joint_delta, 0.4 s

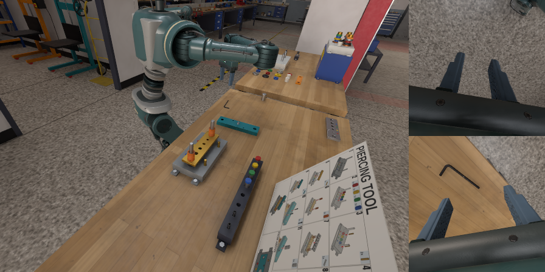R joints 90 47 -92 129 90 -88 82, 334 -148 134, -1 1 -100, 0 100 1, 74. L joints 103 83 -91 125 -81 99 -32, 337 347 204, 0 0 -100, -96 -26 0, 35. Torso joints 433. Base. Camera -335 -991 549, 44 66 -61, 86 -51 6

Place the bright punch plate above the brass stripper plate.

R500500500501500500500500 B557483637
